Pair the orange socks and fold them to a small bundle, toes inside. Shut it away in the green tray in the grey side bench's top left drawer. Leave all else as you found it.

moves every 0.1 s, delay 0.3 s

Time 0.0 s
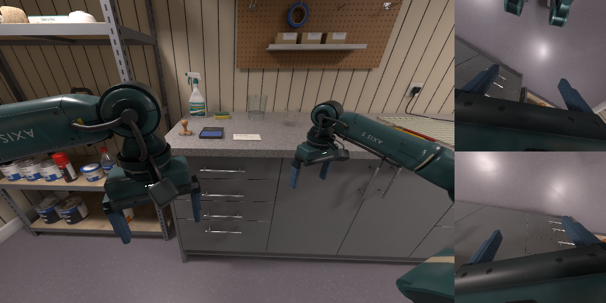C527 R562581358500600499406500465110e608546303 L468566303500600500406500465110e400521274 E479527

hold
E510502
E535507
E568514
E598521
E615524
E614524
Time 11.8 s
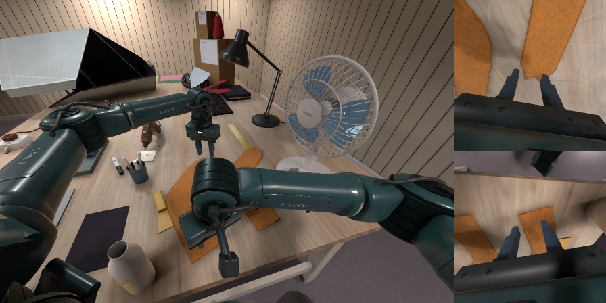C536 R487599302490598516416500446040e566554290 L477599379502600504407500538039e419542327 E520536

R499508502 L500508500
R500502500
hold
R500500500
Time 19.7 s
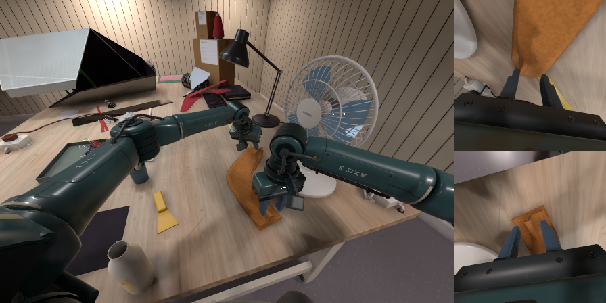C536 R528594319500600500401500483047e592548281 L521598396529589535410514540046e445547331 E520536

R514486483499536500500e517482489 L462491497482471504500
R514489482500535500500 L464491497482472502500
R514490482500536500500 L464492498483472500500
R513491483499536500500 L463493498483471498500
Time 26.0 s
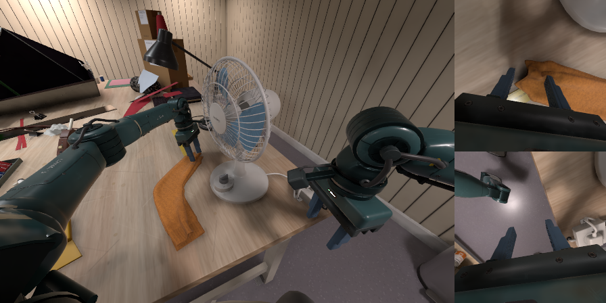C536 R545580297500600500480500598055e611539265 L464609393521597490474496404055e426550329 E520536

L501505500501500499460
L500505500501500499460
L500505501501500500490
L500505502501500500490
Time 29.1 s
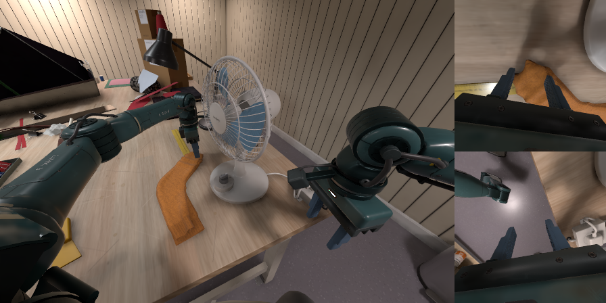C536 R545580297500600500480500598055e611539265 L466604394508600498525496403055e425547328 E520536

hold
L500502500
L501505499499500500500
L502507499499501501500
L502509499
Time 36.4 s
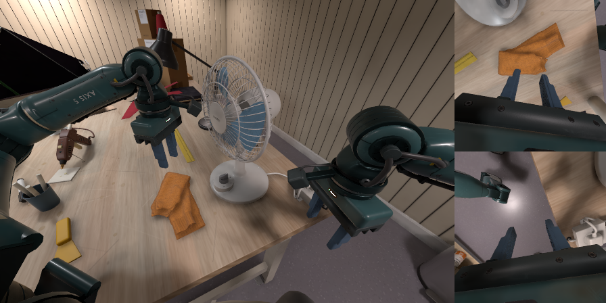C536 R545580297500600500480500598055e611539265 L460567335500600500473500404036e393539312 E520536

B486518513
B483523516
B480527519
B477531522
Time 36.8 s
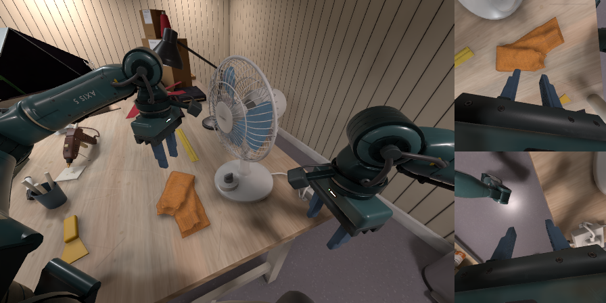C536 R545580297500600500480500598055e610539265 L460568335500600500473500404036e391539310 E520536

B475533524
B475534525
B474535525
B474535525
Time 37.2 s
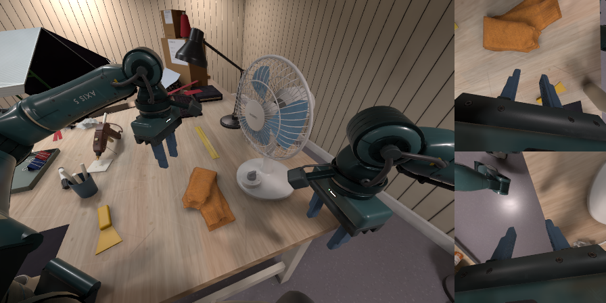C536 R545580297500600499480500598055e609539266 L460567335500600500473500404036e390539310 E520536

B474534524
B476532523
L501500500 B478530522
B481526519
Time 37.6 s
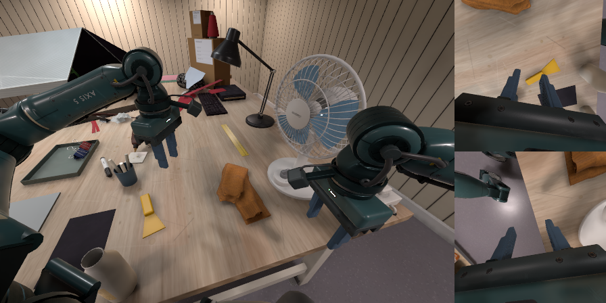C536 R545580297500600500480500598055e612539265 L460568335500600500473500404036e393539312 E520536

B484522516
B487518513
B490513510
B494508506
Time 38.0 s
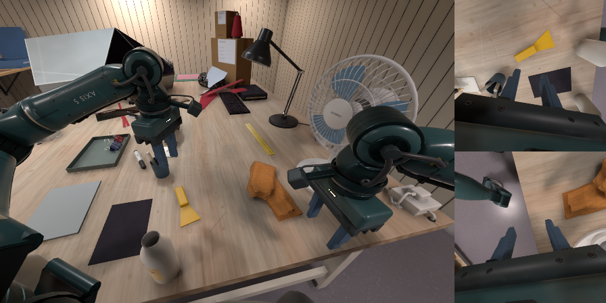C536 R545580297500600500480500598055e610539265 L460568335500600500473500404036e392539311 E520536

hold
hold
hold
hold
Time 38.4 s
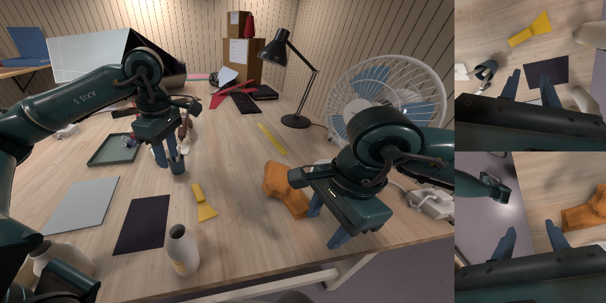C536 R545580297500600500480500598055e612539265 L460568335500600500473500404036e393539312 E520536

hold
R494506521500512500500
R488511543500524500500
R485514551500528500500
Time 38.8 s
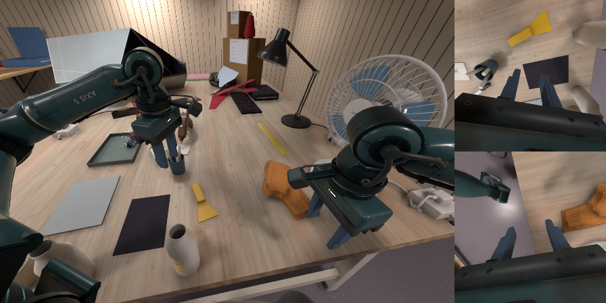C536 R545580297500600500480500598055e611539265 L460568335500600500473500404036e393539312 E520536

R486516550500528500500
R487518549501527500500
R487520548501527500500
R488521544501524500500
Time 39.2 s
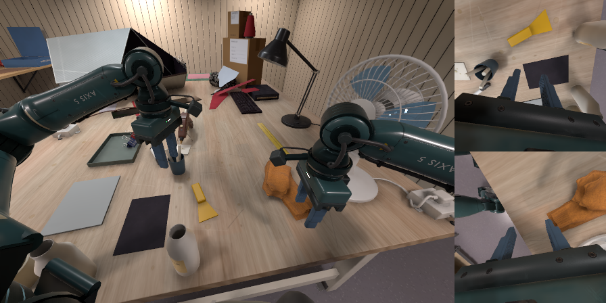C536 R540585314500600499514501599055e601541275 L460568335500600500473500404036e393539312 E520536

R489520538501521500500
R491515530501517500500
R494511521501512500500
R497506511501506500500
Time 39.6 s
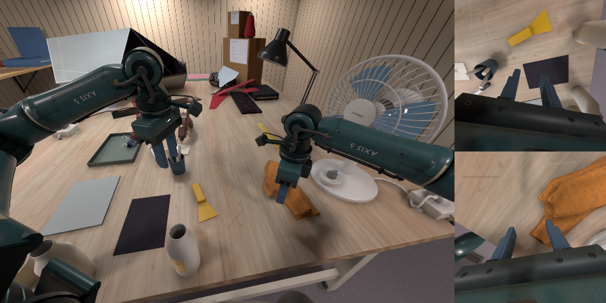C536 R535594334500600499549501587055e588544284 L460568335500600500473500404036e393539312 E520536

hold
hold
hold
R500500500
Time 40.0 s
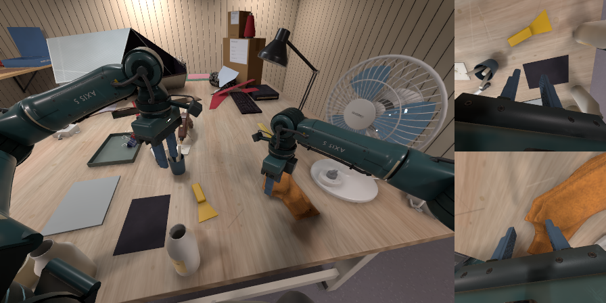C536 R533598341500600499562501579055e583545286 L460568335500600500473500404036e393539312 E520536

R501506500501500499500
R501512501503500498500
R501516501
R501518501501500499500
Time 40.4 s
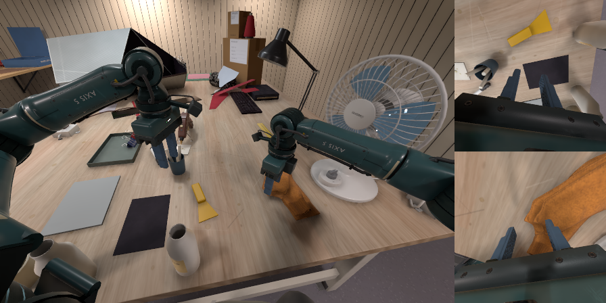C536 R533599341500600500562499579055e583546286 L460568335500600500473500404036e393539312 E520536

R501517501
R500514500
R500510500
R500507500
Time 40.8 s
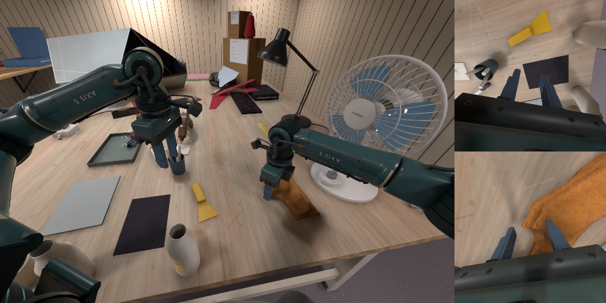C536 R533606342502600502562497579055e583549285 L460568335500600500473500404036e393539312 E520536

R500504500500500500500
hold
hold
R501503502500500501460
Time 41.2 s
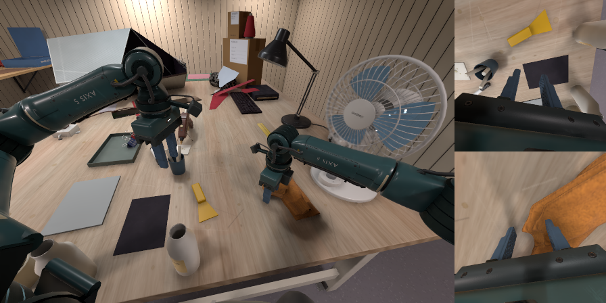C536 R534608342503600503562496578055e583550286 L460567336500600500473500404036e393539312 E520536

R504503505499500501460
R506503507499500501460
R505503507499500500461
R505503506
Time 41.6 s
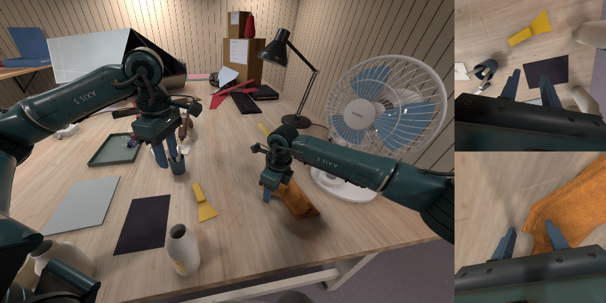C536 R534608343503600504562496578045e583550286 L460568335500600500473500404036e393539312 E520536

R504503505
R502503503
hold
hold
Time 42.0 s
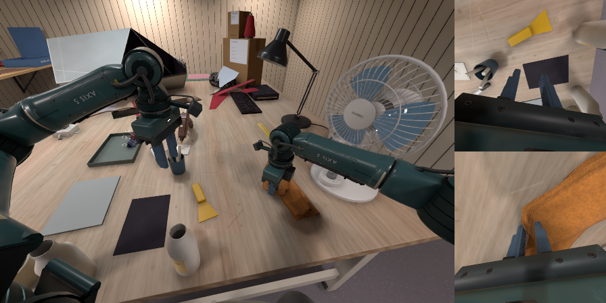C536 R537608346503600503562495578009e582550286 L460568335500600500473500404036e393539312 E520536

hold
R502494500499498502500
R504484502498496503507
R508478503498493502500
R512476503498490501500
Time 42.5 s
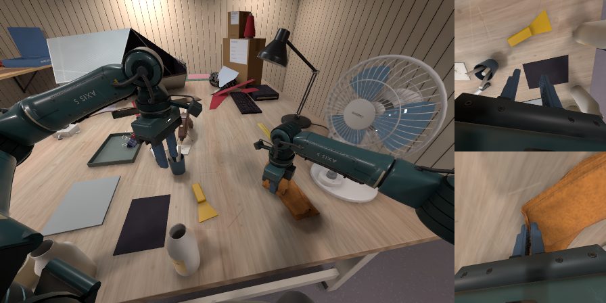C536 R537607346502600503561497579005e582549286 L460568335500600500473500404036e393539312 E520536

R519477504498486501500
R523480504499483500500
R524490498500481500500
R521500492500481500500
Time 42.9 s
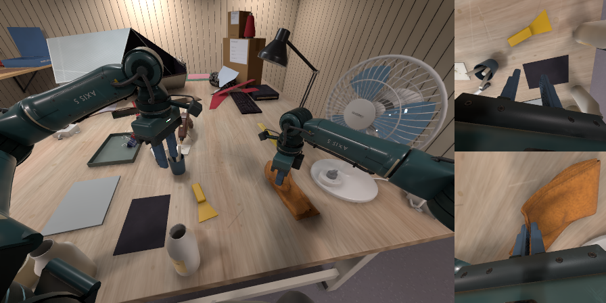C536 R542597348499600500548501588005e584544285 L460567335500600500473500404036e393539312 E520536

R512512488500487500500
R502521486500494500500
R498523486500499500500
R499520489500501500500
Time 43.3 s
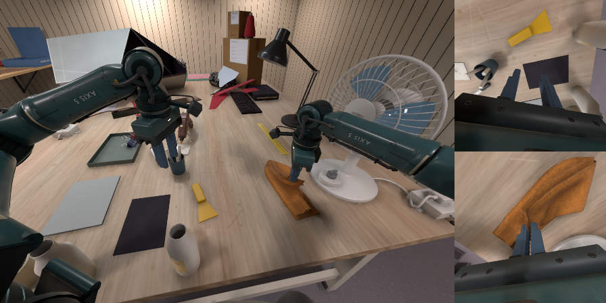C536 R551598344499600500524501597005e591544282 L460567335500600500473500404036e393539312 E520536

R500512494
hold
hold
R500500500
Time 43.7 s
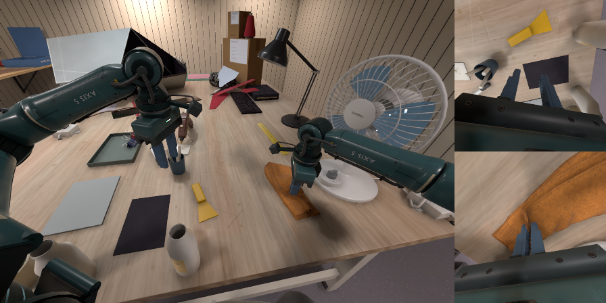C536 R550605340499600500524500597005e594548280 L460567335500600500473500404036e393539312 E520536

R500499500500500500539
R500493499
R501484498500499500500
R502476496500496500500
R503473492500492500500
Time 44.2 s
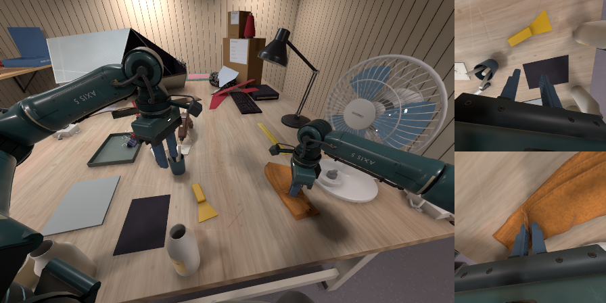C536 R550603340499600500524500597017e594548279 L460568335500600500473500404036e393539312 E520536

R506479483500482499500
R508490475500473499500
R509504473500471500500
R508515475500475500500
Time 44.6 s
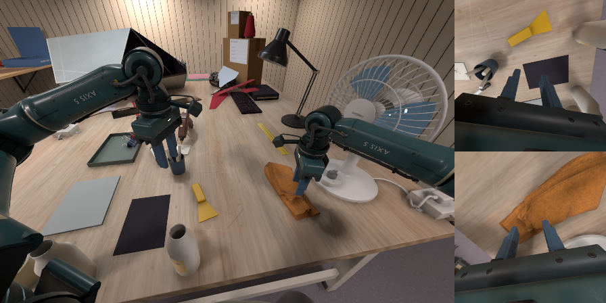C536 R552593335500600500504500600044e598543277 L460568335500600500473500404036e393539312 E520536

R506521484500485500500
R503520493
R500512498
R500504499
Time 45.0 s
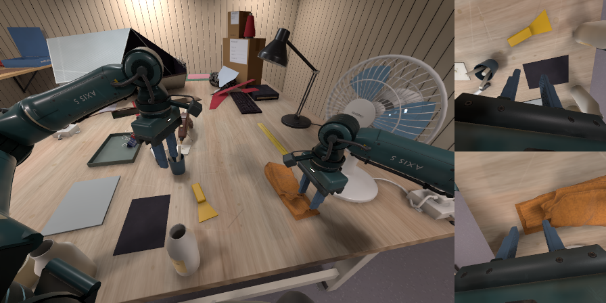C536 R555599326500600501474499597044e606545271 L460567335500600500473500404036e393539312 E520536

hold
R500500500
R500501500
R499504499
R499509499501500500500
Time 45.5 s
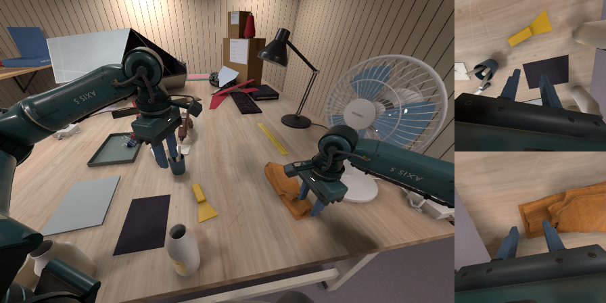C536 R555601326500600500474500597044e606547270 L460568335500600500473500404036e393539312 E520536

R499512499
R499513499501500500500
R499512500
R499511500
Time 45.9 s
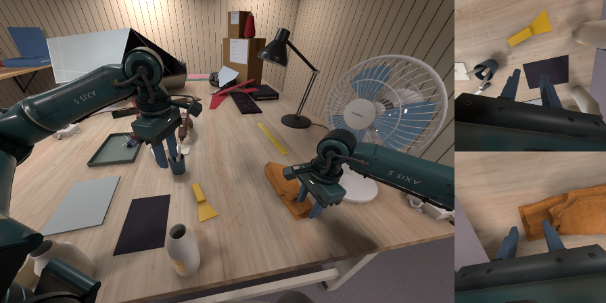C536 R555604325500600501474499597044e606549270 L460568335500600500473500404036e393539312 E520536

R500509500
R500507500
hold
hold
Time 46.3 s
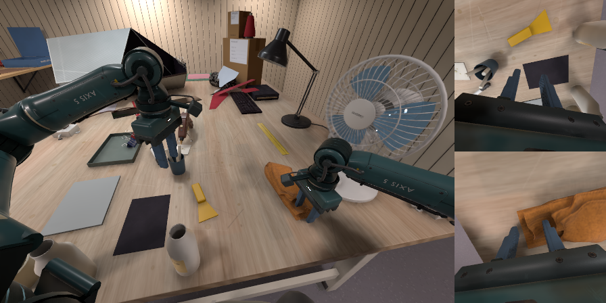C536 R555608326500600503474497597044e606551270 L460567336500600500473500404036e393539312 E520536

R500506500499499500463
R499505503
R499505505
R499505505
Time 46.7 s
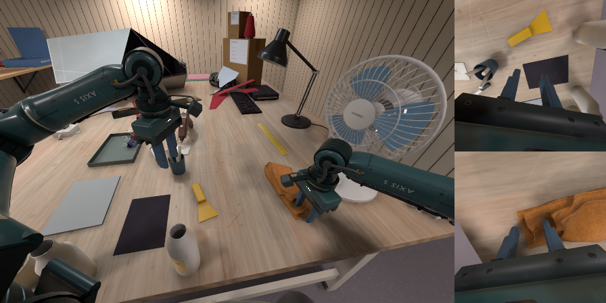C536 R555608326500600504474496596038e606551270 L460568335500600500473500404036e393539312 E520536

R499504504
R499504502
R500504501
R500504501
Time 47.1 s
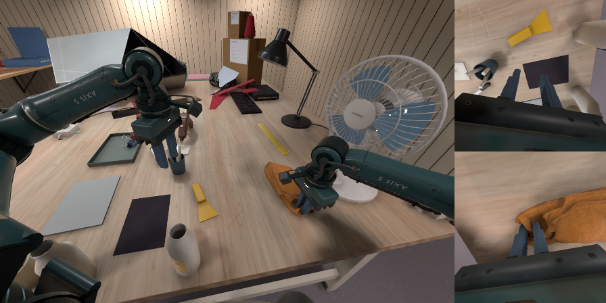C536 R554608329500600503473497596006e605550271 L460568335500600500473500404036e393539312 E520536

R500504501499500500497
hold
hold
hold
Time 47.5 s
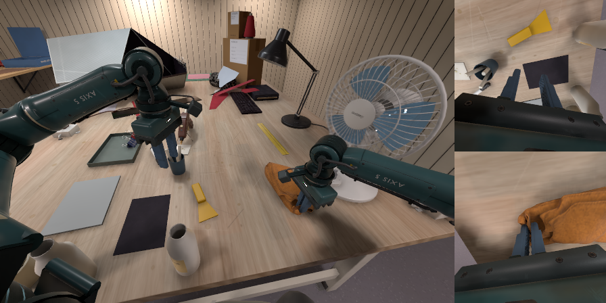C536 R554608329500600502474498596005e604550272 L460567335500600500473500404036e393539312 E520536

hold
R500495502500500500508
R499486505499500500500
R499478508
R498474510499501500500
R497472514
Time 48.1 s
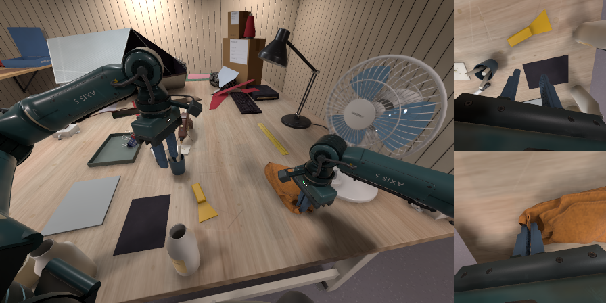C536 R554606329500600502474498596005e603549273 L460568335500600500473500404036e393539312 E520536

R496472518499501500500
R495475523499502499500
R493479527500503499500
R492484530502504500500
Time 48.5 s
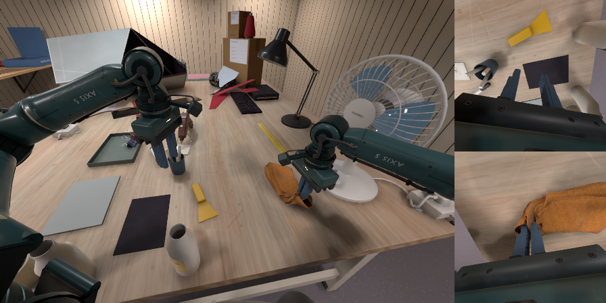C536 R553595335500600501475499597005e599543277 L460567335500600500473500404036e393539312 E520536

R493488532503504501500
R493497535507506501500
R494505536512507502500
R496514533515506502500
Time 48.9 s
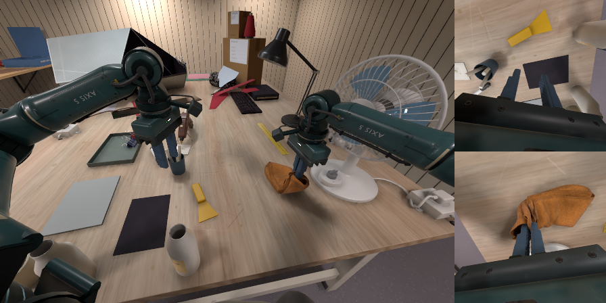C536 R550587347500600501479499598005e588539284 L460567335500600500473500404036e393539312 E520536

R497521530516505502500
R498523525513504502500
R498522521510502501500
R498520518509501501500
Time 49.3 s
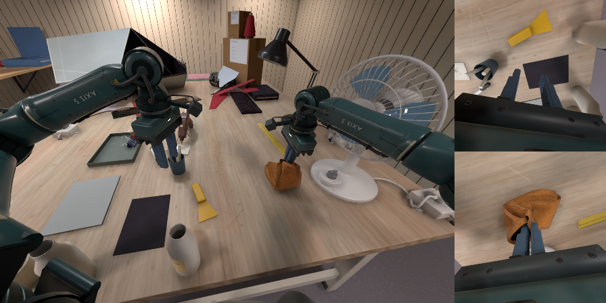C536 R548590361498598518489482598005e584542286 L460567335500600500473500404036e393539312 E520536

R498516515507501501500
R500509509
hold
R500501500501500500500
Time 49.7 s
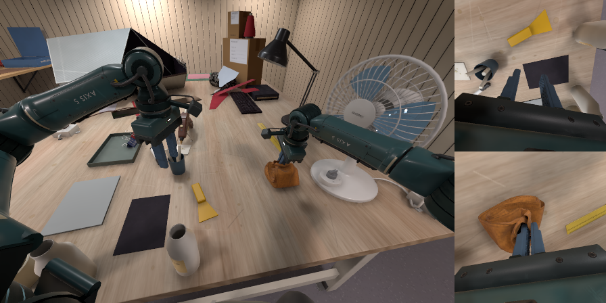C536 R547600371497594533493467594005e582547286 L460567335500600500473500404036e393539312 E520536

hold
hold
hold
R500493500500501500540 L503499498500513500500e499494499
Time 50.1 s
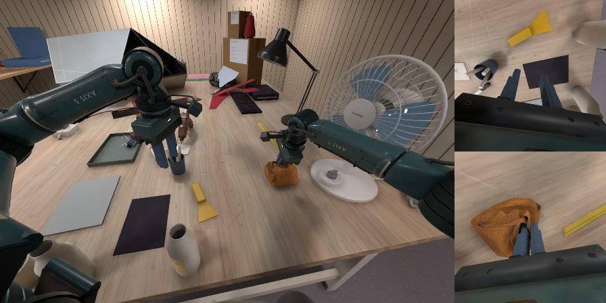C536 R547601372497594534493466594005e582548286 L460568335500600500473500404036e393539312 E520536

R500485499499503500540 L505497496500526500500
R500478497499505500540 L505496495500531500500
R500476495498508501540 L506497495500531500500
R501479492496517503540 L506497494500530500500e502491501
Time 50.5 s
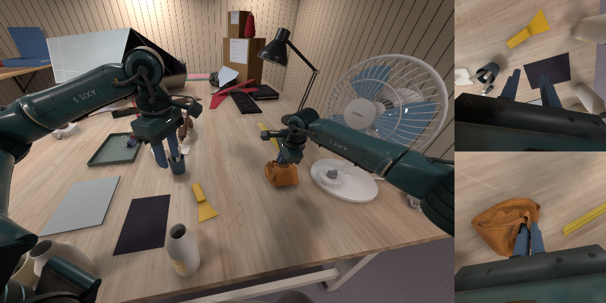C536 R547597372498594534495466594014e582546286 L461567335500600500455500411036e393537312 E520536

R501485490494526504540 L506497494500530500500e501489500
R500493490494530505540 L505497495500531500500
R500500492494531506540 L505497496500531500500
R501502492495530507540 L506497495500530500500e504497503
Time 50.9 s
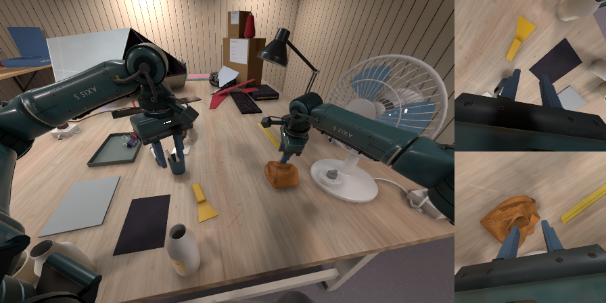C536 R547589368502596528520472594050e581541287 L464565332500600500419500441036e395534313 E520536

R501502492496530508540 L506497494500530500500e504493502
R501502492497531508533 L506497495500531500500e503495502
R501503493498531508500 L505497496500531500500e505497503
R501503494499530508500 L506496495500531500500e504497503
